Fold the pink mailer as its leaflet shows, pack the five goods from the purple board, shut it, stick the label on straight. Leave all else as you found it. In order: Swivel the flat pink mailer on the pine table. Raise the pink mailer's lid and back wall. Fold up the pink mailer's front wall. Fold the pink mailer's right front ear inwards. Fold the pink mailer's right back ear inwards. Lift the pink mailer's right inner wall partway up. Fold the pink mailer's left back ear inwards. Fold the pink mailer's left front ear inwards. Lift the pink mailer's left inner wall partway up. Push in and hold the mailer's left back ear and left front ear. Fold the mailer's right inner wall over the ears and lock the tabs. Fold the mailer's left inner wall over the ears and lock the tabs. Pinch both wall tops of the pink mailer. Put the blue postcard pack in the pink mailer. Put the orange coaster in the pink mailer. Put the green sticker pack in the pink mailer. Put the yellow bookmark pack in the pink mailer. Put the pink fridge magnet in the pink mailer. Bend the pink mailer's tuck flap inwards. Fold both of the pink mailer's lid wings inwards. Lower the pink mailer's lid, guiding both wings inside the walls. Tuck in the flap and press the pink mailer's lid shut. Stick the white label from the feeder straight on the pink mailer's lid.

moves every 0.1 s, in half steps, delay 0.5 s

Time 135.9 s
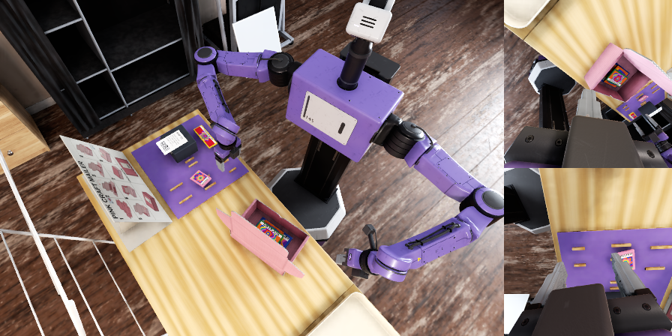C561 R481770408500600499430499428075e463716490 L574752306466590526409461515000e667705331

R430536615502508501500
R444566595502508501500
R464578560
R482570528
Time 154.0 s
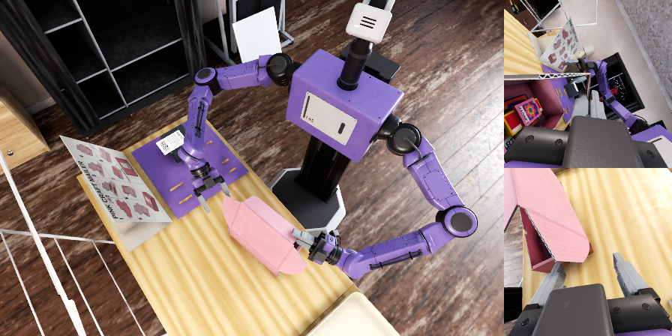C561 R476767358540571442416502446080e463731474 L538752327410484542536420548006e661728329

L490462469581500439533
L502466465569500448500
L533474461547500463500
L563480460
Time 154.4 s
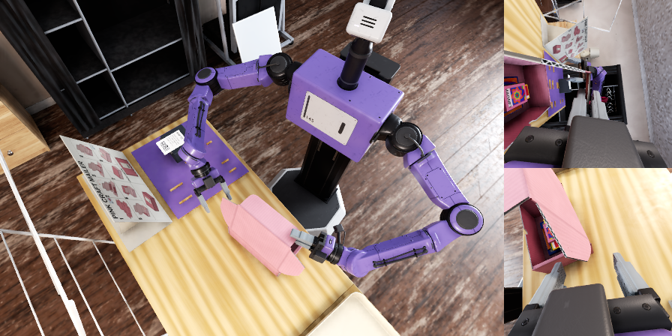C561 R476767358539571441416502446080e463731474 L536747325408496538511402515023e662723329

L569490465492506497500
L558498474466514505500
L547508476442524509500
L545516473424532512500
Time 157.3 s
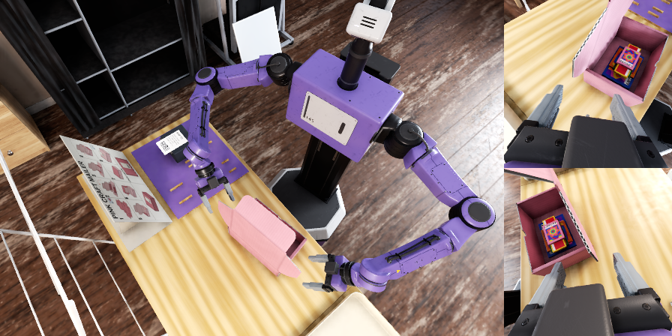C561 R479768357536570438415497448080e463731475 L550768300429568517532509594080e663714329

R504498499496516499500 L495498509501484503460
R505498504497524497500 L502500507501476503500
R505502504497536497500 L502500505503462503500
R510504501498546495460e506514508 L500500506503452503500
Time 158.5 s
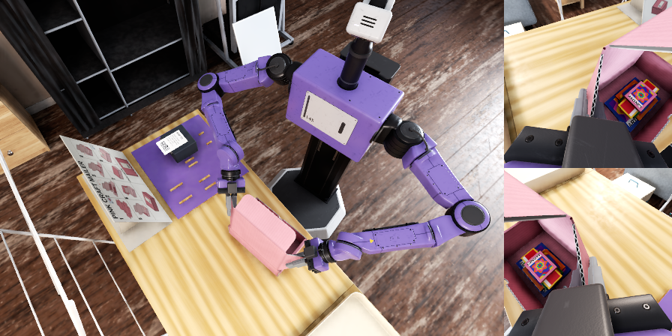C561 R488768349498563422401489494007e465737473 L535768307423562487492511599007e658712326

R514500490491582490500e577570400 L488500511507418509500
R510500489492570493500e568546409 L487498506506430508500
R508500490493554495500e548520428 L490498505504446506500
R503500497498512499500e492480476 L496498501501486503500
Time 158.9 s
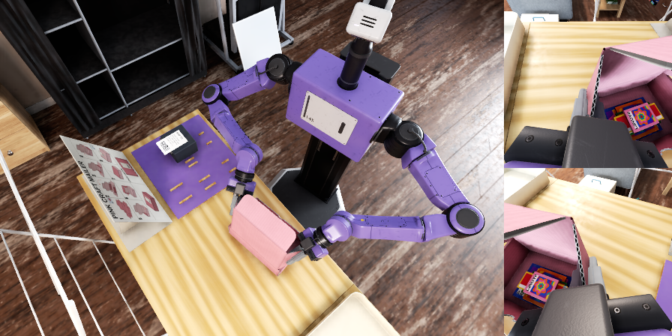C561 R490768349470560426406494533007e469745466 L535768309431560461455506589007e656716325

R497500503503470503517 L503500497497530497517
R491500507506430508500 L509500493493570491500
R488502511509412510540 L512500489491588488531
R486500510509408510540e428412610 L511500487491592488500
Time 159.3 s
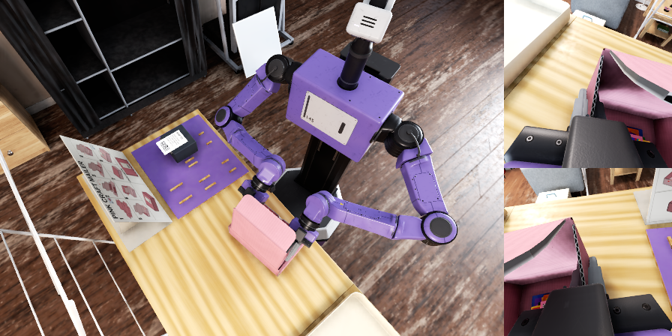C561 R492768347441559445432501574007e482758449 L533768311453559435418498557007e640722321

R485500514509418510540e451426597 L513498488491584490500
R492504535506444506540e473450588 L535500495493558495500
R502506562503472503517 L561504507496530499504
R507506572500490500500 L571506514
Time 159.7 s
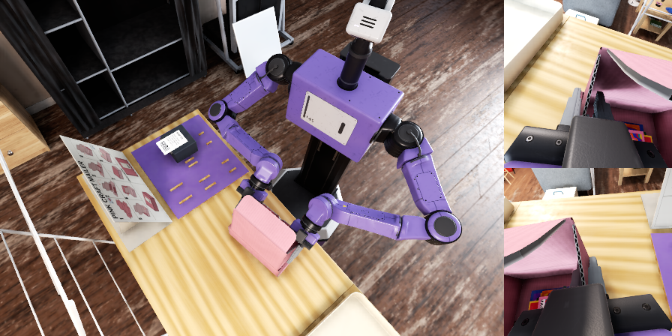C561 R491768347452559435419499559007e476751451 L534768310443560443430501572038e642721321

R505504565501500498500 L563504514503500499500
R493498557511516481500 L557498501522484493500
R481496555525536460500 L558496486545466482500
R465484551534550440500 L557486471564450474500
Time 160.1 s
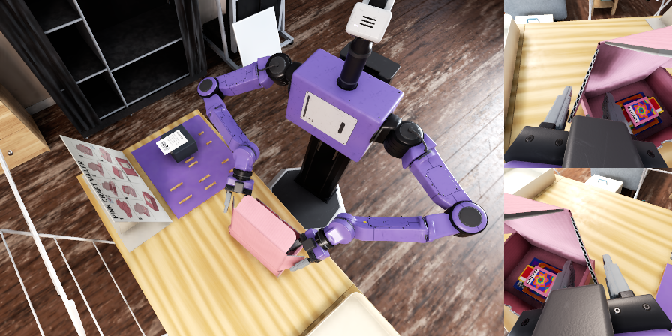C561 R489768351481561423402492518056e465738468 L537768309426561470469508595056e658714326

R455476544538558433500e488466492 L550478460572442470500
R445466525540560429500e488472473 L532468452574440469500
R443464505542560428500 L513464445577440468500
R443462482542560428500 L490462444577440468500
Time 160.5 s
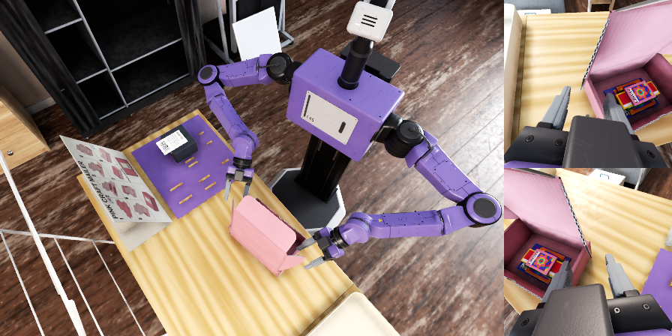C561 R489769363482564425402497521056e464733480 L549769311428564472466503594056e669713332

R451464464542560428500 L470462447577440468500e386474450
R467468448540560429500 L452466462576440469500e374472456
R486474438540558429500 L439474481574442471500e363480463
R508482435537554437500 L432482500567446473500
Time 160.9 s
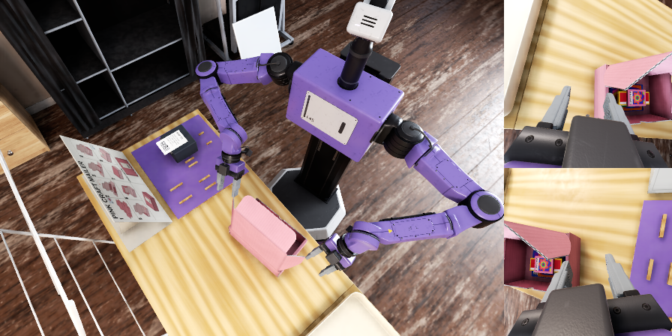C561 R481765370490584447420525555056e463728480 L557765304449584483435475571056e668710331

R524488438532546445500e518486407 L433490517557454476500
R532494452521532465500e516496436 L447496524538470483500
R528496468e512504460 L464496524
R518498485e505502485 L483496517504496499500
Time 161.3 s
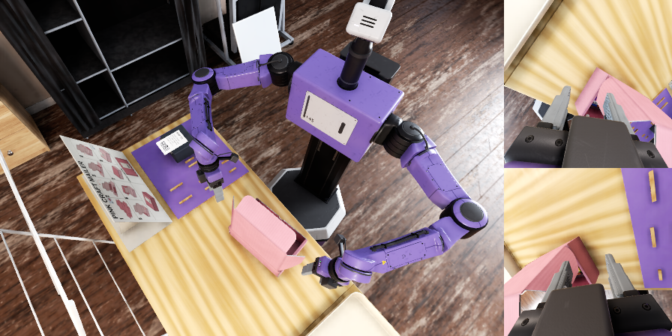C561 R474759364515594470461534586056e461723465 L552759295468594512410466527056e650705323

L494498511
R503500499
hold
hold
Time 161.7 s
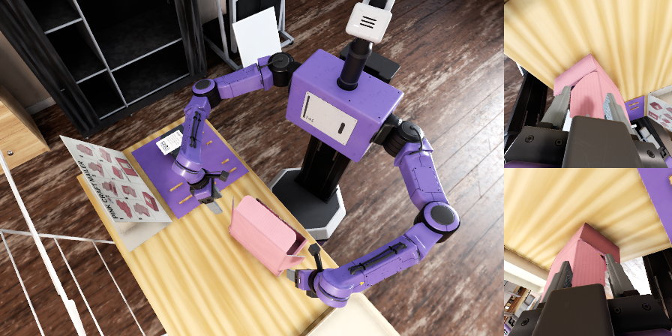C561 R477757353538590480494524597056e464720448 L541757297475590534403476493056e629703319

R511502498 L497504508
R525504494 L492506516
R535506491500502500500 L490506524500502500500
R538508488 L486506527
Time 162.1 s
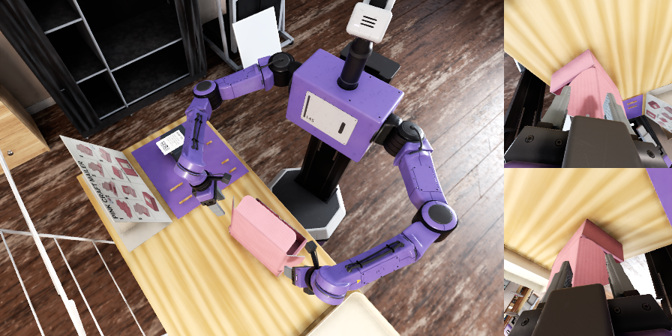C561 R479757352538590479495524597056e464720446 L540757299474590535403475492056e628702319

R546508489495502502500 L484508541497502503500
R555508488491500507500e503512499 L482508551493500508500
R548504485e505510493 L479504548494500506500
R536500481e508508484 L479498535
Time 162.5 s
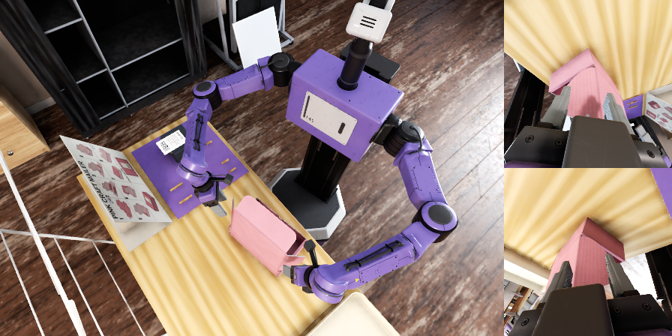C561 R482757351538590479495524597056e465720446 L539758300474590535403475492056e628703319

R528502486494500504500 L484502526494500504500
R529508497488500509500 L493508527490500511500
R533514509482500515500 L506512532483500517500
R536516517478500520500 L515514535478500520500
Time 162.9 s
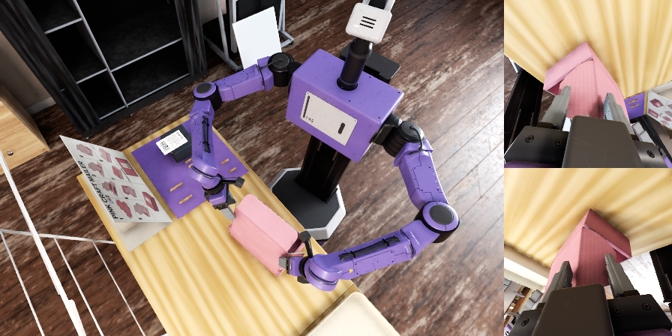C561 R490759349535591477495527596056e465721445 L536759307472590533404473494056e629702319

R536522523475500523497 L521520537475500523500
R533528526472500524500e492528552 L522526533472500524500
R529534527471500524500 L524534529472500526500
R527538526471500524500 L522534527472500526500
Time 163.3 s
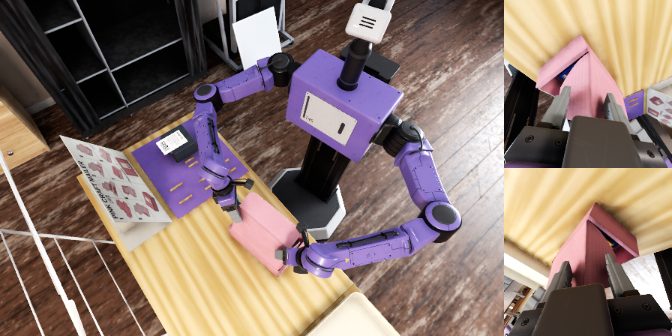C561 R495760347531591472494531595057e466723444 L533760312469591528405469495056e630702320

R521538524472500524500 L521536524474500525500e564528516
R515534522478500522500 L517532519478500522500
R501512522485498514500 L511522512486500516500
R486490521495496509490
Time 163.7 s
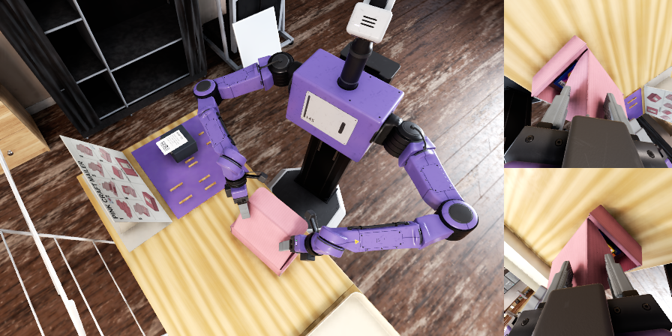C561 R501763351518589458489544589055e464725452 L537764318457589514410456501056e642703321

R482474515502484511493e493486513
R488468509507468522500e496484492
R497460503513448536500e497478471
R506454502516434546500
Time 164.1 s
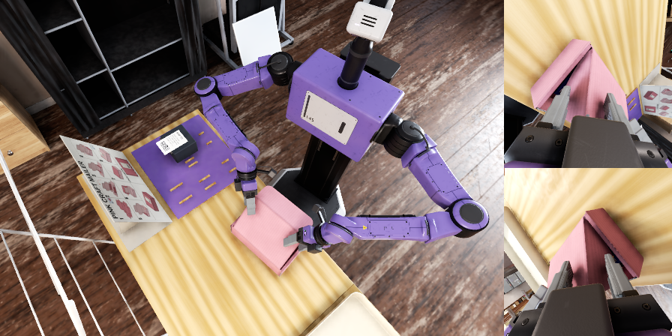C561 R504769355506582444482556581055e463730460 L541770322444583500418444510057e653707324

R513450500518426551500
R519452500518424551500
R529454497518422551500e508460435
R534460495518424551500e514464431
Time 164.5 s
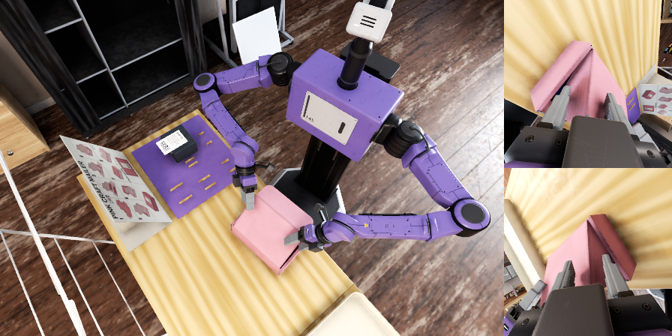C561 R502765358505583445467553578047e462728464 L541770323442581499419442510057e655709324

R541466493519424553500e517466428
R543472492519424553500e525466424
R548478489518424553500e528470427
R550484490518424553500e531468430
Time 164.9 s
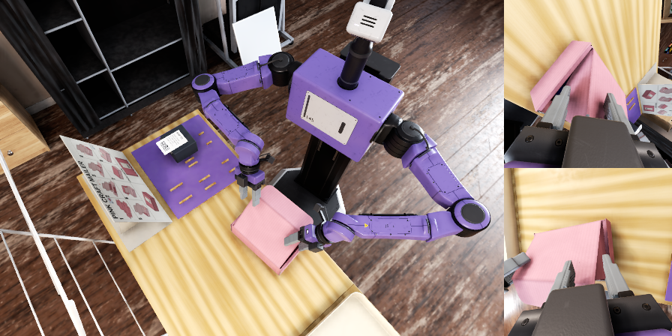C561 R504757358501590455423529557047e462722455 L541770323442581499419442510057e655708324

R550494490518424553500e534476433
R550502490518424553500e538482435
R550510490518424551500e537494443
R548518491516426550500e537500447
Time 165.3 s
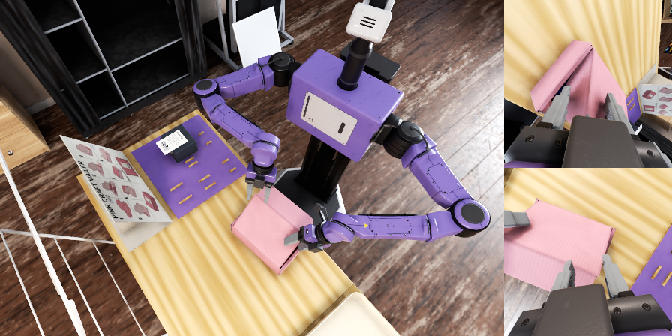C561 R511750357490593464401495515047e465715443 L541770323442581499419442510057e655709324

R536518494513440541500e528506463
R525518496511456529500e519508475
R511510498505476517500e511504487
Re506504494
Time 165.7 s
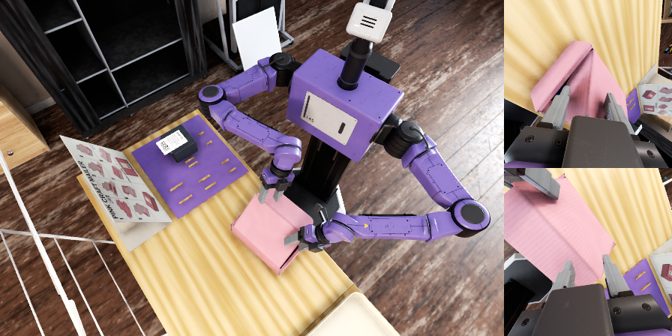C561 R520749355476591466413465467047e471711431 L541770323442581499419442510057e655709324

hold
hold
hold
R505510504501502498500
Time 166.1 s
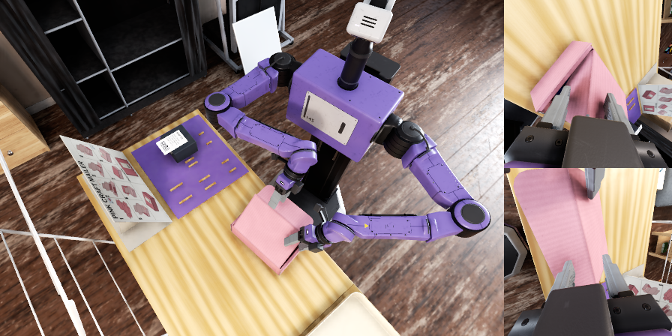C561 R527753354467587463440451437047e476711423 L541770323442581499419442510057e655708324

R506520506
R506528506
R501526503 L501498498
R498518499 L503488486
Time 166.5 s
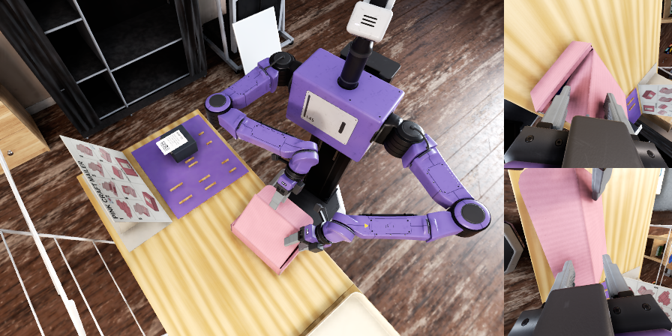C561 R527753354466586463443450435047e477712423 L541770323442581499419442510056e655708324

L500478470499502497500
L473476450495516483500
L441486437490534467500
L409504439486546455500e330478466
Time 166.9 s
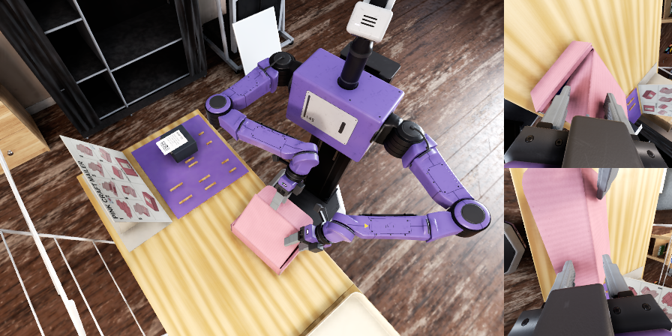C561 R528756354467587463442450436047e477713423 L541770323442581499419442510057e655708324

L396526451486550450500e307490481
L394546471485550452500
L400560488483550452500
L419580512483550452500
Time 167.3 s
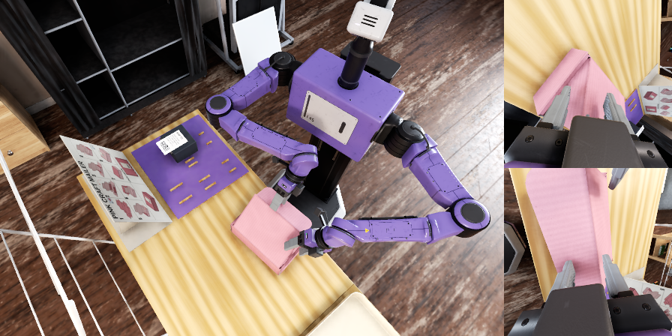C561 R528758354467587463442450436047e477714423 L539767317446584500417447515056e653707324

R500504500 L440588528484548454500
R497522497e502520501 L475578536488534468500e407538542
R492540493e501534504 L502554530
R491540488e501534504 L515530518
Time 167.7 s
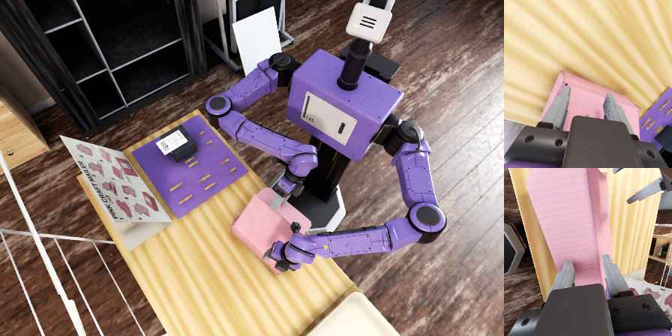C561 R528758354467587463442451436047e477714423 L522772308474596506414474545056e622704320

R489530488
R489522488
R489520490
R489522490
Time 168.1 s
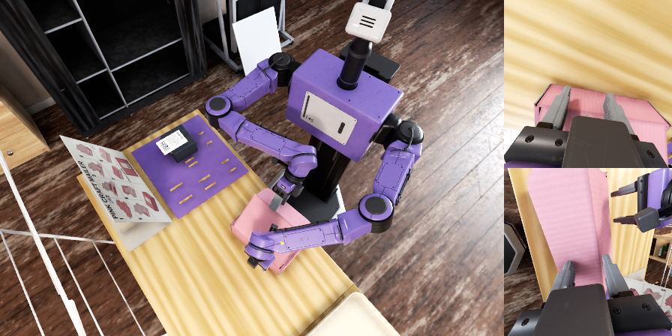C561 R527760354467587463441450436047e477715423 L512786313500600501426499567056e592710328

R493522491
R494526494
R498528499e503522503
R501530503
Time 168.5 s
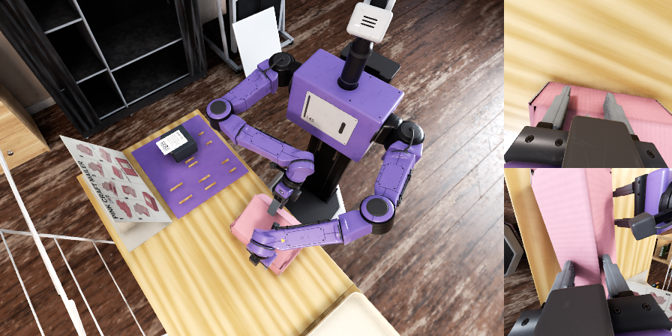C561 R526765352467587463442451436048e477719423 L514788314500600500426500568056e593711328

R503530503499500502497
R502530505499500502507
R502526505
R502520505500500500514
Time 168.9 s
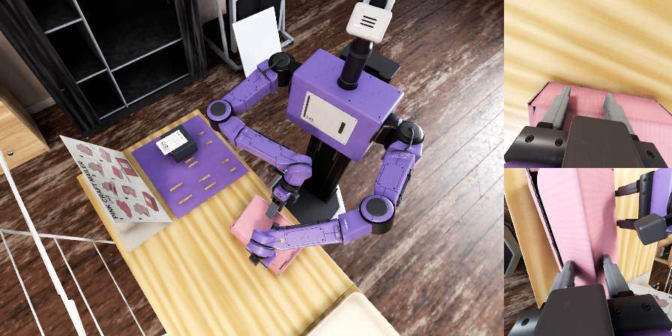C561 R525768351467587463442451436048e477721424 L514789314500600500426500568056e593711328

R502516505
R503508503500500500486
hold
hold
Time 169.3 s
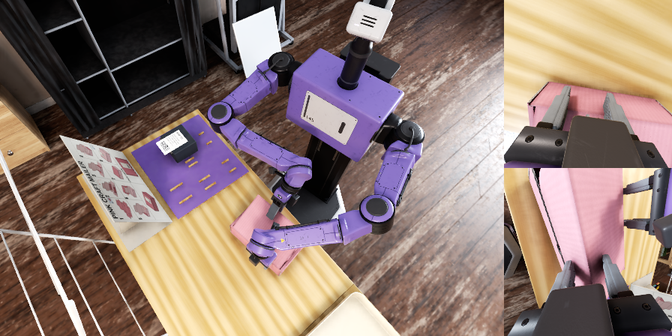C561 R526773352466587463442450436047e478724424 L514789314500600500426500567056e593711328

hold
hold
hold
hold
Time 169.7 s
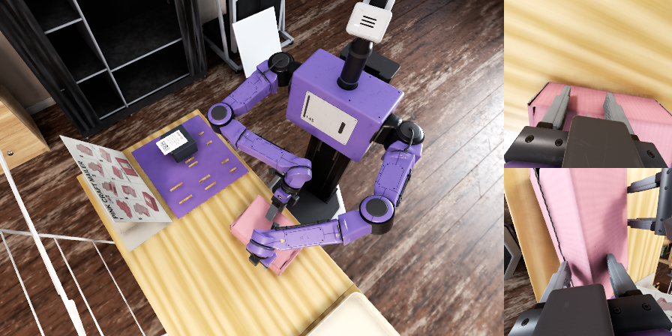C561 R526775352466586463442450436049e478725424 L514789314500600500426500568056e593711328

R506508506515500486506e499508504
R511514512528500474517e501510503
R516518516535500468500e501510503
R516520516531500473505e502508501
R517528519524500481500e504514499
R516532516515500488500e503518503
R511530512e503518503
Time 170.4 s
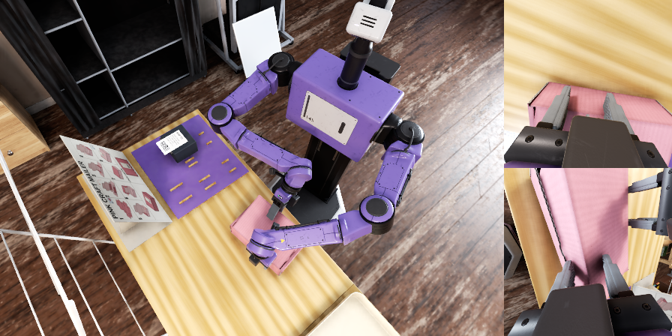C561 R526776353467587464441452435053e478726424 L514789314500600500426500568056e593711328

R504528506503500497500e503516503
R501524503e503514503
R500518500
R500502500
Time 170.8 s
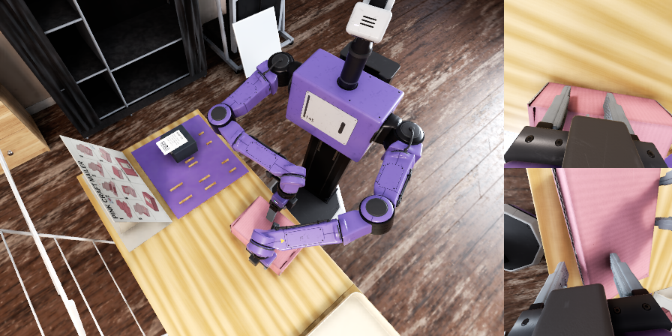C561 R529779355483597482435475428070e478728424 L514789314500600500426500568056e593711328

R501484503
R502460505
R506446506e494468494
R504456506e498478495
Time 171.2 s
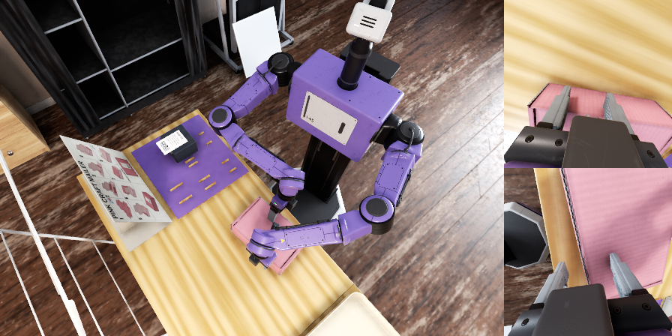C561 R530784357486598485434479427070e479730425 L514789314500600500426500568056e593711328

hold
R500494500
hold
hold
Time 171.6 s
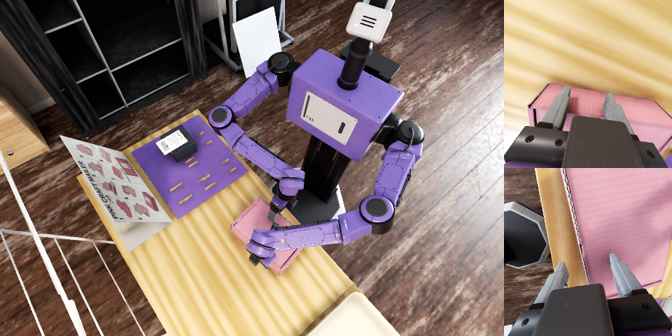C561 R530782357486598485434479427070e479729425 L514789314500600500426500568056e593711328

R478492503500500500482 L497480497
R452482504499504502500 L496456492500500500480
R421472508500524506500e471472528 L502428488
R403468511500548513500e472458524 L513416486
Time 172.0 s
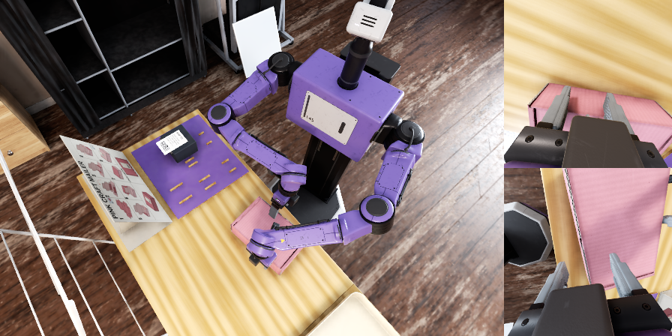C561 R531777358486598485434479427070e478726424 L514789314500600500426500568056e593711328

R394466514502566520500e477444517 L538418488500502500500
R390464517503574522500e483434511 L558432491
R390464519502576524500e485432512 L563456495
R388466522500578523500e492432512 L551476499
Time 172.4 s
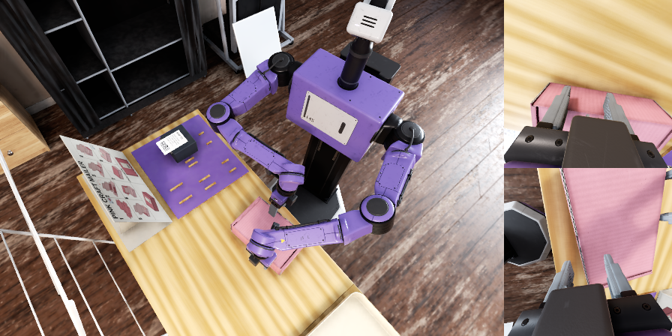C561 R528776358485598485434479428052e476725426 L513786314500600500426500568048e593710328

R389470527500578523500e495436509 L529490502
R388472531500578523500e497440509
R388476535502578524500e499448510 L502502501
R389476538502578524500e500450511
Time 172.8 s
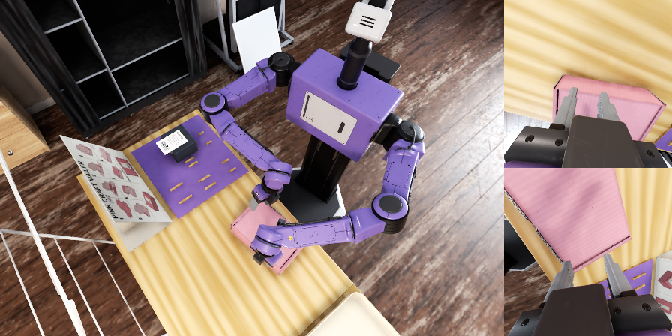C561 R510770360472596492416472453052e472717430 L518772312500600500427500568036e600702325

R392480543503576522500e500456511
R395482546501576522500e500462511
R396486550500576523500e500468511
R396490555500576523500e500478506
